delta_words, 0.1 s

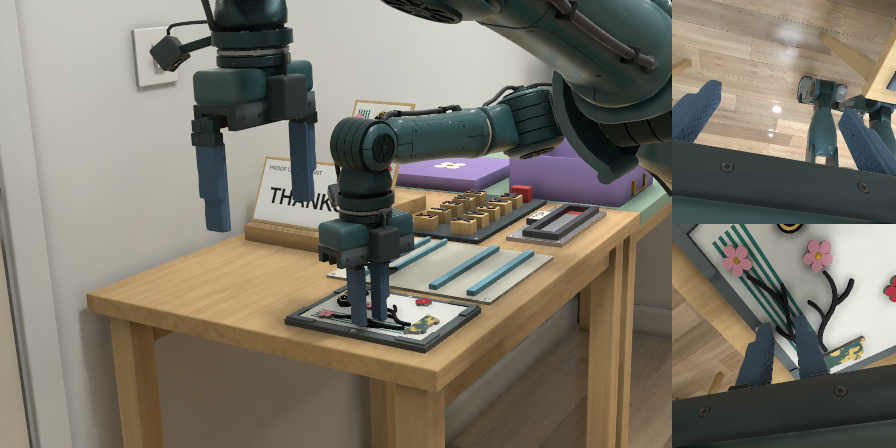R 24 394 1058, 0 100 1, 81 0 59, 20. L -73 188 798, 0 100 0, 57 0 82, 110. Base. Camera 420, -1 26 97, 100 4 0

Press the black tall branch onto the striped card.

R up 3 tipaway 0 L right 0 B500500500
